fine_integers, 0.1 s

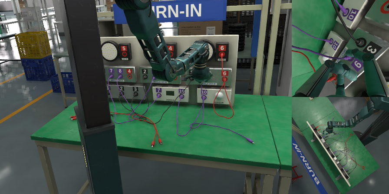R 525 254 182, 44 55 -71, 45 55 71, 37, tips 0 30 106, 23 13 152, -22 12 153. Base. Camera -232 -895 676, 32 87 -39, 93 -37 -7
52488,25352,18233,8983,25421,10551,3728,0,2993,10591,2250,1299,15249,-2157,1245,15254,0,0,0

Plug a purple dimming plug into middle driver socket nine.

52244,25029,18681,8947,25344,10654,3728,0,2984,10598,2195,1283,15258,-2191,1241,15259,14,0,4
